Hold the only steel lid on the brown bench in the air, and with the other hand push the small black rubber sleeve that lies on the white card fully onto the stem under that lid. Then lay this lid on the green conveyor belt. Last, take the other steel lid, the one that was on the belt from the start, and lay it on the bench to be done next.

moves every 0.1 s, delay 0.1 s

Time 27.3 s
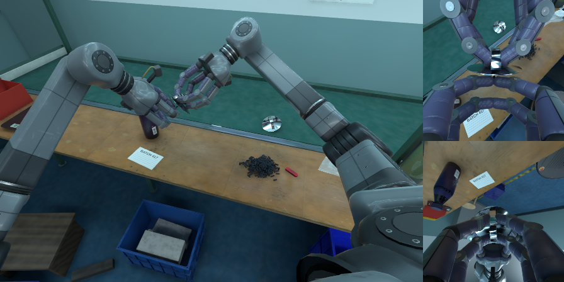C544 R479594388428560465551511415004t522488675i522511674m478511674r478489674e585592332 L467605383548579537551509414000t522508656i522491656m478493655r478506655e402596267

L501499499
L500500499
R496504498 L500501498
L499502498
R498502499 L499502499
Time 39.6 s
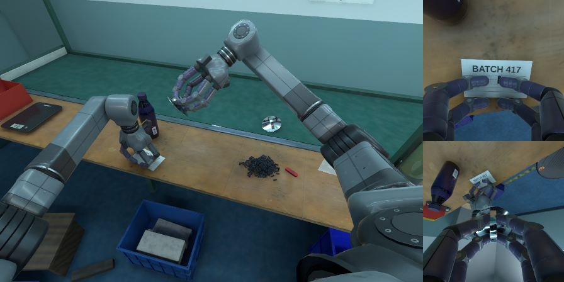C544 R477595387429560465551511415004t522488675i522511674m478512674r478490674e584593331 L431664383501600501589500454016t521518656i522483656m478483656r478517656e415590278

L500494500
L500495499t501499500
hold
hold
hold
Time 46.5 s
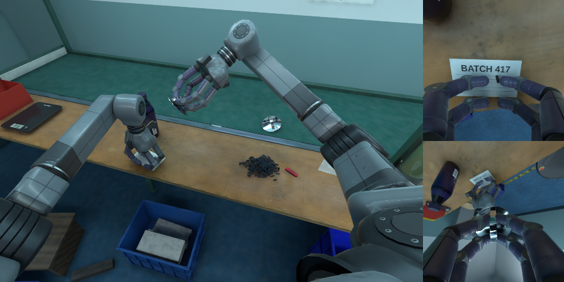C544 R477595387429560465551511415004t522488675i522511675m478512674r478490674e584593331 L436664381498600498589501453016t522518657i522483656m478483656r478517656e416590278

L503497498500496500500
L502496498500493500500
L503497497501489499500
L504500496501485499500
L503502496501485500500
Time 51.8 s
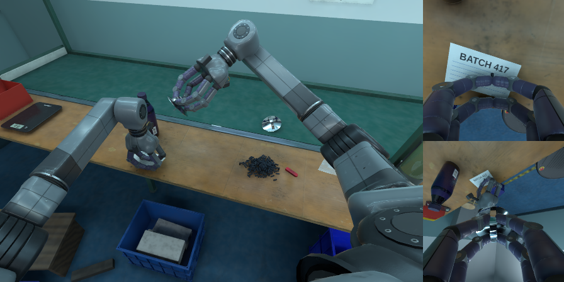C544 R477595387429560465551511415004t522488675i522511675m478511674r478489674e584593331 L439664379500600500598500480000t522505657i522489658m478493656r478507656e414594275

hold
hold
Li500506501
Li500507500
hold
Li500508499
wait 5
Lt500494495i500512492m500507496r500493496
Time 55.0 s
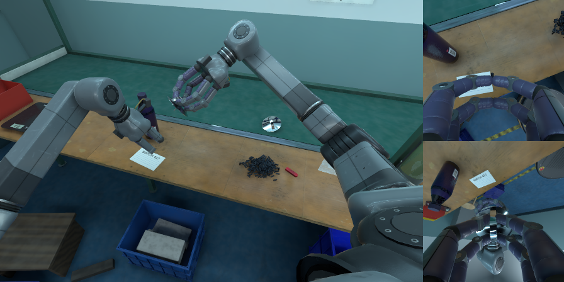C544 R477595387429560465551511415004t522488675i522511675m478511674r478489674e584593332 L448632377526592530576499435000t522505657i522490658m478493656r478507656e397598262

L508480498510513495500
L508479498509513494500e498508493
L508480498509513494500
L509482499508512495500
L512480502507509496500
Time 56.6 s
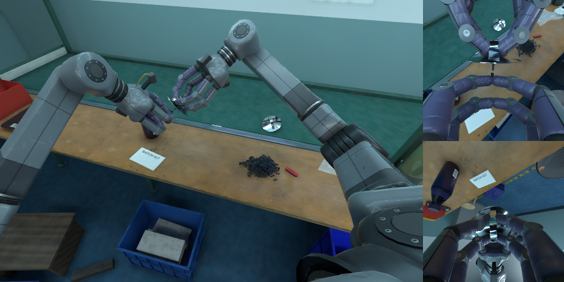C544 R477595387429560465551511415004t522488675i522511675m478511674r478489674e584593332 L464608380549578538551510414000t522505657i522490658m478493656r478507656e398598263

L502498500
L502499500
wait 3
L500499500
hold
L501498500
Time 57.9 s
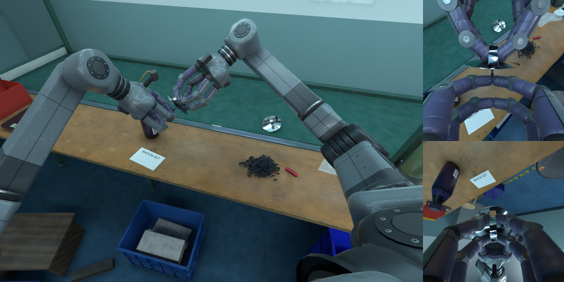C544 R478595387428560465551511415004t522488675i522511675m478511674r478489674e584593332 L466607381549579538551509414000t522505657i522490658m478493656r478507656e399597265

L505494501
L506494501
hold
L505495501
hold
hold
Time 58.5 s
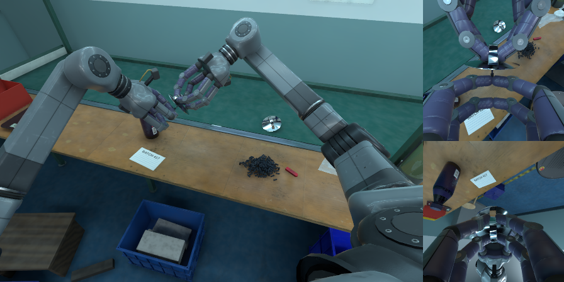C544 R478594388428560465551511415004t522488675i522511675m478511674r478489674e585593332 L466606381549579538551509415000t522505657i522490658m478493656r478507656e399596265

R496504497495504497500 L505494501
R496504497489508495500 L506493501
R496504497487511494500 L507492502
R495505497486512493500 L507492502
R495505496485512493500 L507492502
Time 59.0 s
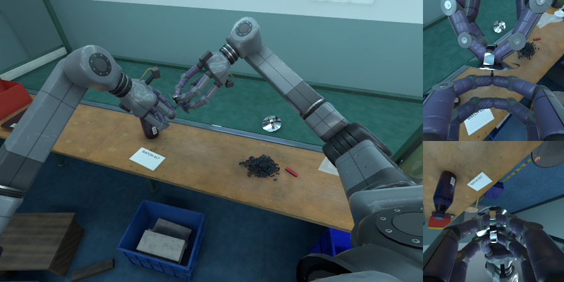C544 R479594388428560466539495408004t522488675i522511674m478511674r478489674e585592332 L467605382549579537551509415000t522505657i522489658m478493656r478507656e400596266

R494506496484512493500t500505498i500491497m500493497r500508497 L507491502t500484488i500526482
R494506496484512492500
R494507496485512492500
R494507496486511493500
R494507495488509494500
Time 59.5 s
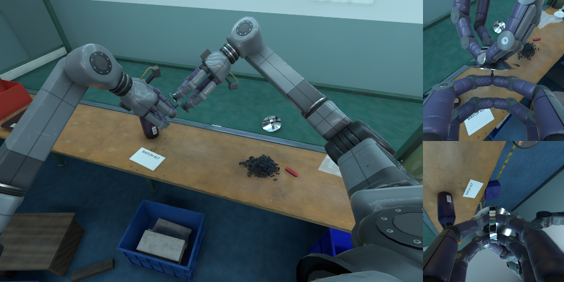C544 R479593388428560465515465408004t522487675i522511674m478511674r478490674e586591332 L467605382549579537551509415000t522505657i522490658m478493656r478507656e400595266

R493506496493505496500
hold
hold
R494507495
R494507495500499500500
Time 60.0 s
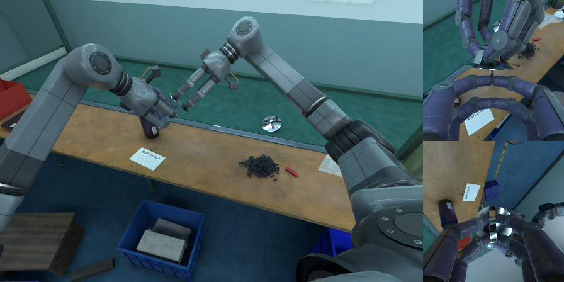C544 R479593388428560465507457410004t522487675i522511674m478511674r478490674e587590332 L467605382549579537551509415000t522505657i522490658m478493656r478507656e400595266

R494507496504495502500 L507492501
R493507496510491504500 L508491502
R493507495513489506500 L508491502
R493507495514488506500 L509490501
R493508495514487506500 L509490501
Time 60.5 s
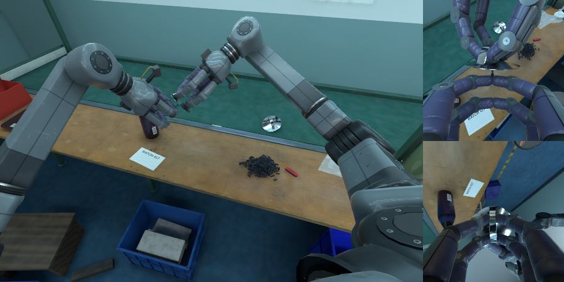C544 R479593388428560466521472406004t522487675i522511674m478511674r478490674e586591332 L467605382549579537551509415000t522505657i522490658m478493656r478507656e400595267

R493508495515487506500
R492508495515487507500 L508491502
R492507495515486507500
R492508495514487506500
R493507495511490504500 Li500520485
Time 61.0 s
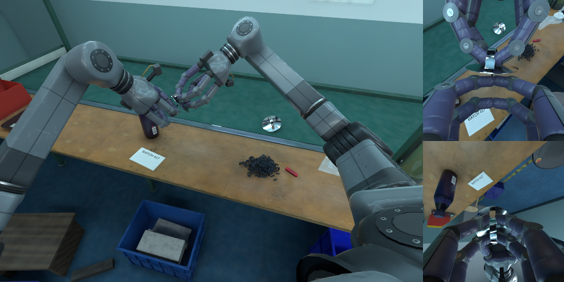C544 R478595388428560465547505412004t522487675i522511675m478511673r478490674e585593332 L469602382549578538551510414000t522504657i522494655m478493656r478507656e401594268

R498501498507494503500 L502499500t500496496i500507496m500508496r500492496
Li500508495m500509495r500491495
Lt500493493i500511493m500512493r500488493
Lt500489491i500515491m500516490r500484490
R499501499 L501500500i500516491e504502501
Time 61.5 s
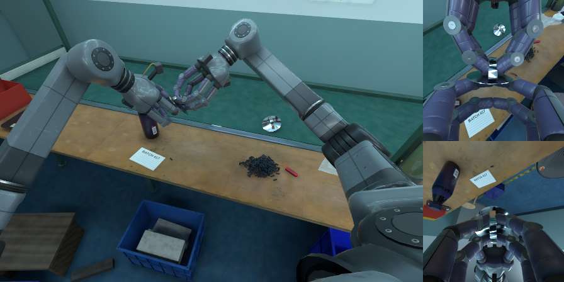C544 R478594387428560465551512415004t522487675i522511675m478511674r478490674e585593332 L469602383549578538551510414000t523507657i522494655m478493656r478507656e401594267

R503498501 L494505496t500494494i500510494m500510493r500490493
R508494503499501500500 L486512492499500501500t500503498i500498499m500499498r500501498
R512494504498502501500 L479519491496496502500t499510499i500490501m500491500r500510500
R514498503496503501500 L480521493494491503500i500489502m500490501r500510501
R515503503493504502500 L486518496491488504500t500506500
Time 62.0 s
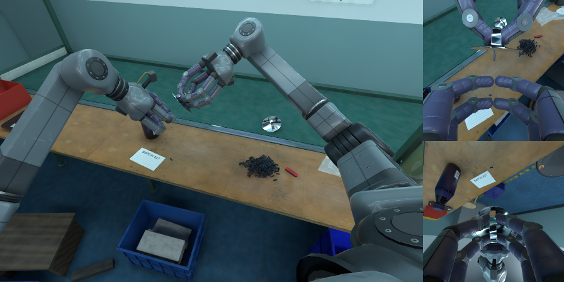C544 R482593389427558465549509413004t522487675i522511675m478511674r478490674e588592331 L462610379545581537556507418009t522515656i522486656m478486655r478514655e398598263

R515506502491505504500 L493513500490486505500
R513510500491506504500 L496510502489486506500m500499500
R512512499491507504500e511512487 L495510501489485506500
R511512499490507504500 L495510501490485505500
R510513498490506504500 L495510501490485505500
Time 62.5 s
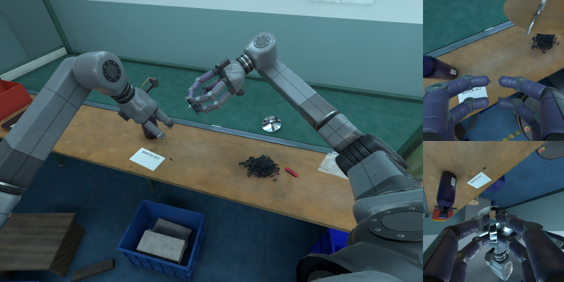C544 R489598389420548465539498408004t522487675i522511675m478511674r478490674e592596326 L458616379529590531575499433015t522517656i522483656m478483656r478517656e399593267

R510513498490506504500 L495510502489486506500e513491514
R510513499490507504500 L496510502489486506500
R511512499490507504500 L496510502490485506500
R511512498490506504500 L495510502490485506500
R510513498490506504500 L495510501490486505500
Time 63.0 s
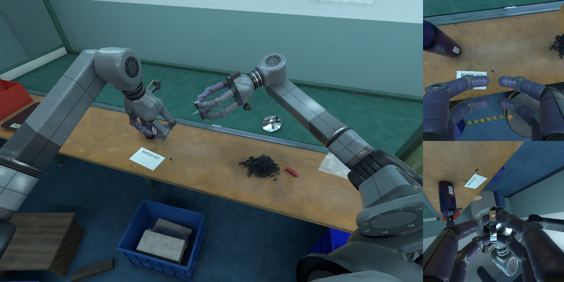C544 R494604389412535468528482406004t522487675i522511675m478511674r478490674e599601318 L455622380513598518590496457015t522517656i522483656m478483656r478517656e405588274

R510513499490506504500 L495511502490485505500
R510513498490506504500 L495512503490485505500
R510513498491507504500 L497512504491485505500
R510513497491507504500 L498513505494483503500
R508512497490506505500 L500514506497482502500
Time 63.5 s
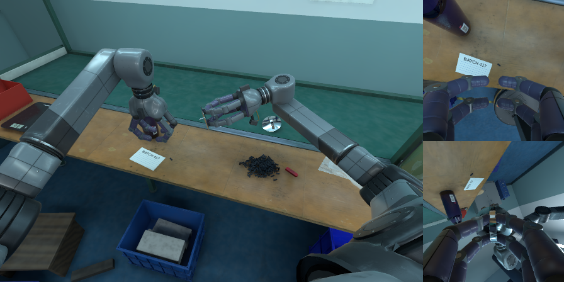C544 R500611388406522474517465408004t522487675i522511675m478511674r478490674e605606308 L452630381501600500599499490015t522517656i522483656m478483656r478517656e416581282

R504513497490506505500 L501515507499482501500
R501514496490506504500 L501516508500482500500
R498513495491506503500 L502516509501481500500
R495512495491506504500 L502516509501481500500
R493512495492506504500 L503516508501482500500
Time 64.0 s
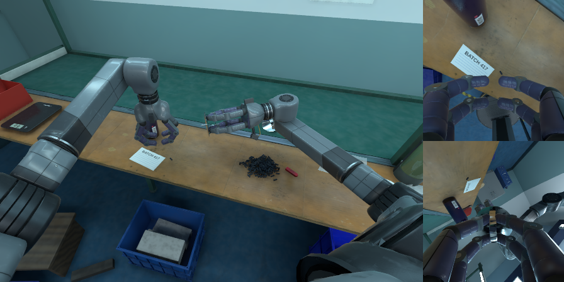C544 R501617387402512482510451414004t522487675i522511675m478511674r478490674e607610301 L453638386501600499598499522015t522517656i522483656m478483656r478517656e422580284

R493512495492505503500 L502516508500482500500
R493511495493505503500 L502515509500483500500
R494510496494505503500 L502514508501483501500
R494509496494504502500 L502513507501485501500
R494507496495503502500 L501511506501487500500
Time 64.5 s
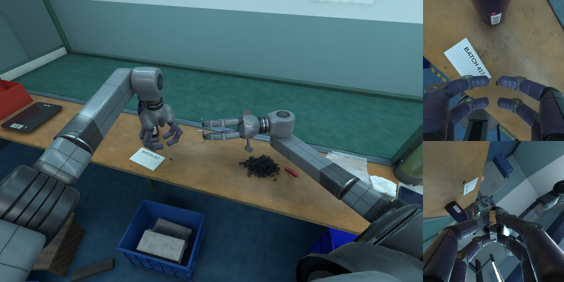C544 R497624384400504491505439421004t522487675i522511675m478511674r478490674e606617293 L454647390500600500584500555015t522517656i522483656m478483656r478517656e431578287

R495507496496503502500 L501509505501489500500
R496506497496503502500 L501507505501491500500
R497504498497502501500 L501505504500493500500
R497503498497501501500 L501504502500495500500
R498502499
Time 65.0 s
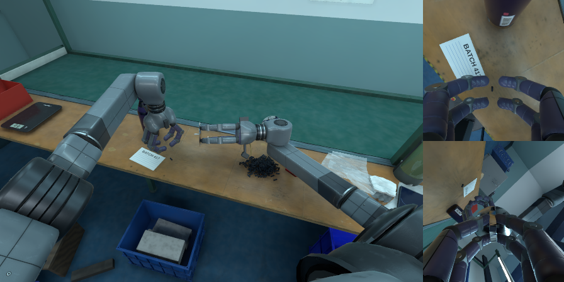C544 R495627383400500495503433426004t522487675i522511675m478511674r478490674e605619290 L454651393501600500573500568015t522517656i522483656m478483656r478517656e436576288

L500501500500499500500
hold
hold
L499509499502500502500
L498519498503500503500
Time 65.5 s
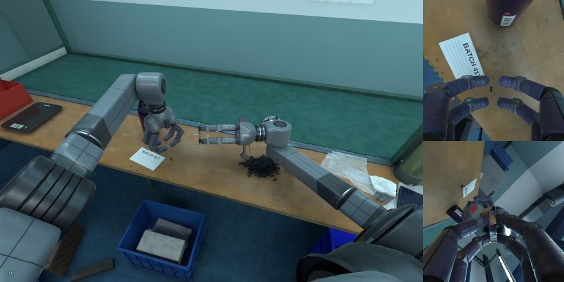C544 R494627383400500495504433426004t522487675i522511675m478511674r478490674e605619290 L455651393500600500573500569015t522517656i522483656m478483656r478517656e437576288

L499523498503501502500
L499521499502501502500
L500517499
L500513499
L500507499
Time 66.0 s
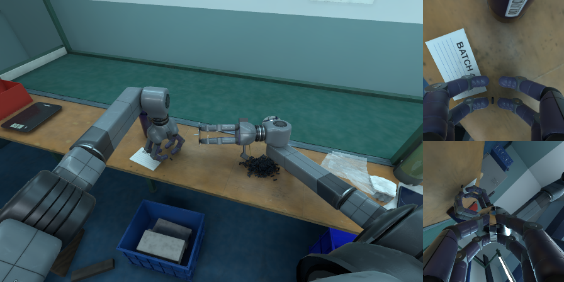C544 R494627383400500495503433426004t522487675i522511675m478511674r478490674e605619290 L454662392497600503573500568015t522517656i522483656m478483656r478517656e435582286

hold
hold
hold
L500500500
L500501500
L500502500
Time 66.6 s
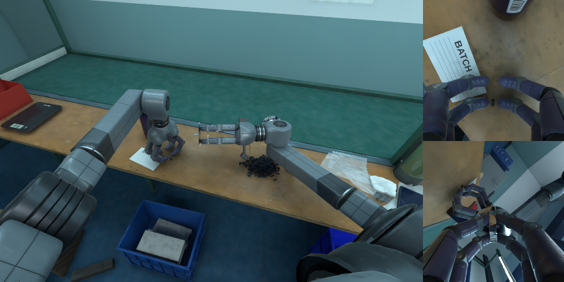C544 R494627383400500495503433426004t522487675i522511675m478511674r478490674e605619290 L454664392497600504573500568015t522517656i522483656m478483656r478517656e435583286

L500503500
L500503500
L500503500
L499503500
L499504500r500501500
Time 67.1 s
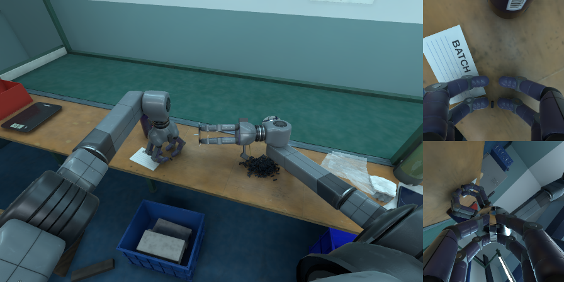C544 R494627383400500495503433426004t522487675i522511675m478511674r478490674e605619290 L454665392497600504573500568015t522517656i522483656m478483656r478517656e437583287

L500500500
hold
Ri500491496
hold
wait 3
L499501499
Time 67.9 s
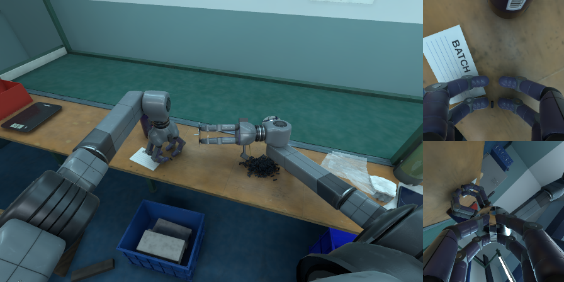C544 R494627383400500495503433426004t522487675i522510675m478511674r478490674e605619290 L454665392497600504573500568015t522517656i522483656m478483656r478517656e437583287

L498501498
hold
Lm500499501r500500501
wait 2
Lt500495500i500505500m500505501r500495501
Lm500505500r500495500
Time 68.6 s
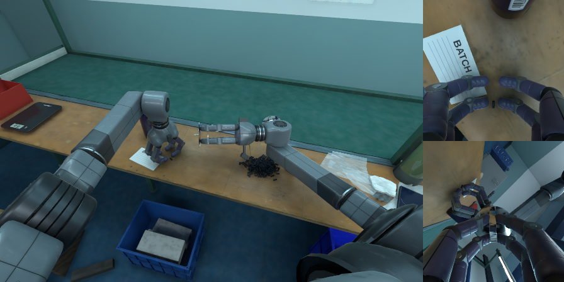C544 R494627383400500495504433426004t522487675i522510675m478511674r478490674e605619290 L454665392497600504573500568015t522517656i522483656m478483656r478517656e435583286

Lt500495500i500506500m500505500r500495500
Lt500496500i500506500m500505500r500495500
Lt500497500i500506500m500505500r500495500
Lt500497500i500505499m500505500r500495500
Lt500496500m500504500r500495500
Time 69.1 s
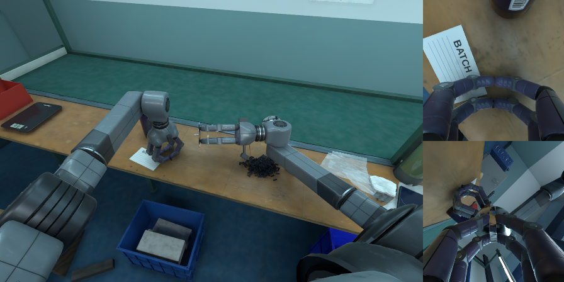C544 R494627383400500495503433426004t522487675i522510675m478511674r478490674e605619290 L454665392497600504573500568000t522509656i522492656m478491656r478509656e435583286

Lt500500499i500502498m500502499r500498499
Lt500500498i500503498r500498498
hold
Lt500499499
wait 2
L500498500
L500494500
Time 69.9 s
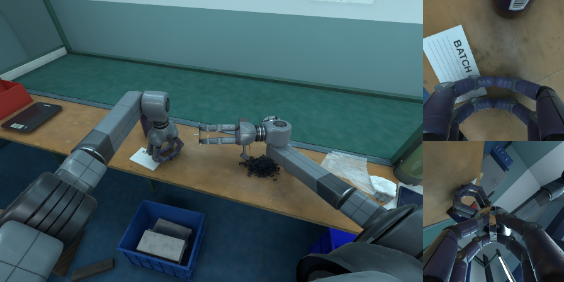C544 R494627383400500495503433426004t522487675i522510675m478511674r478490674e605619290 L454665392497600504573500568000t522510655i522493656m478491656r478509656e435583286

L501488500
L501482500501499500500
L502474498501494500500
L504468496501489499500
L507469494501485498500
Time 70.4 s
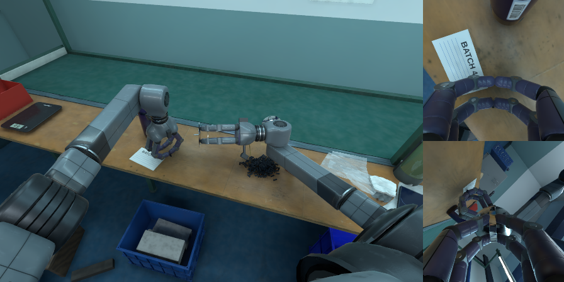C544 R494627383400500495504433426004t522487675i522510675m478511674r478490674e605619290 L455655391496600505569499572000t522510655i522493656m478491656r478509656e429583285

L508475493501483497500
L508478493501482497500
L508478494501482498500
L508478494501482498500
L509478494501482498500
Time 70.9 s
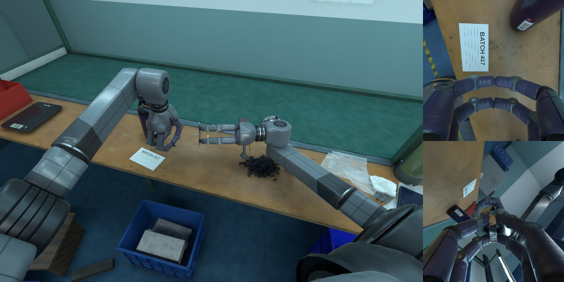C544 R494627383400500495504433426004t522487675i522510675m478511674r478490674e605619290 L458643388499600507545494589000t522510655i522493656m478491656r478509656e424584283

L508479493501483498500
L508481494501484498500e498503498
L510483495501486498500
L514486495500489498500
L518491496500492499500
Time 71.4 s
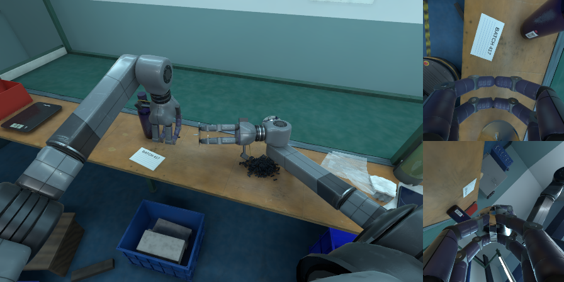C544 R494627383400500495504433426004t522487675i522510675m478511674r478490674e606619290 L464631385500599510512490599000t522510655i522493656m478491656r478509656e423584283

L521495497500496500500
L520498497500499500500
L515499498
L508500499
hold
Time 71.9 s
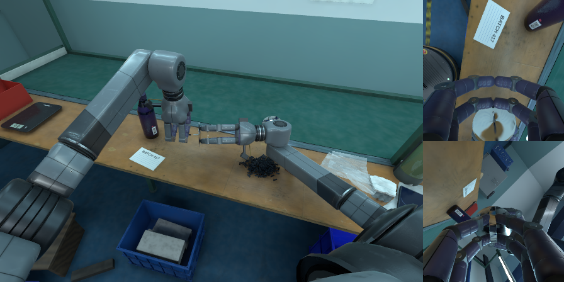C544 R494627383400500495504433426004t522487675i522510675m478511674r478490674e605619290 L473629384500599510507490599000t522510655i522493656m478491656r478509656e426584284

hold
hold
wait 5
R497494499499499503500 L491493500
R495487498499499506500 L482486501501500500500
R493481496498498508500 L476478499504503503500
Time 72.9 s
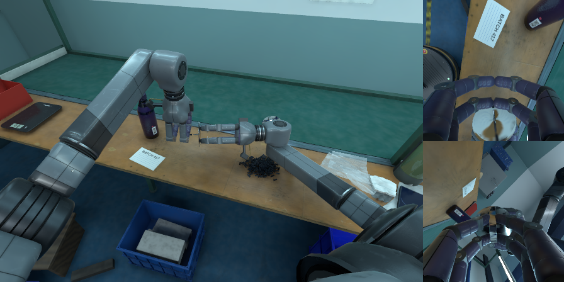C544 R493625383400497494506433426004t522487675i522510675m478511674r478490674e604620290 L471627384500599510507490599000t522510655i522493656m478491656r478509656e424583284

R492477496497498511500 L476472495507507506500
R492474496497498512500 L483471492510509508500e474500490
R493472496497497513500 L488474490511510509500
R494471496497497514500 L492475490512511509500e471492489
R495472497497497515500 L492474491512511509500e471486490
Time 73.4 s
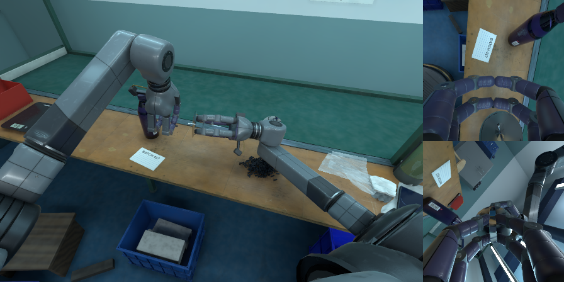C544 R490611381403476491524432431004t522487675i522510675m478511674r478490674e597626290 L462613381490596528524475594000t522510655i522493656m478491656r478509656e409581278

R497471497497497515500 L492474491511511509500
R498472498496497514500 L493475490511511509500
R500472499496497514500 L494474490511510509500
R502474499497497514500 L494473490511510509500
R503474499497497515500 L494473490512511509500
